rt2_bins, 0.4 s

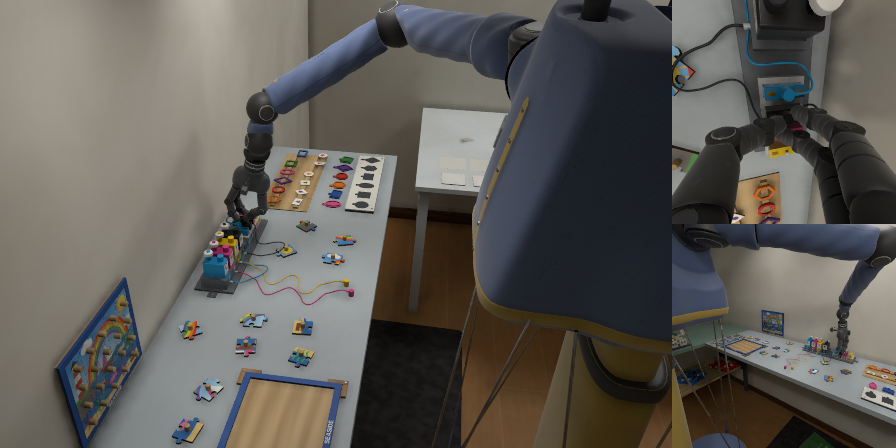R 796 -513 872, 24 -5 -97, 97 -6 24, 0, tips 0 -8 173, 15 17 179, -15 -1 173. Base. Camera 265 1012 1842, 14 -84 -53, -99 -17 1

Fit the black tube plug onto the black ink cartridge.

0 131 126 128 127 128 214 255 128 128 128 128 128 128 128 128 128 128 128 128
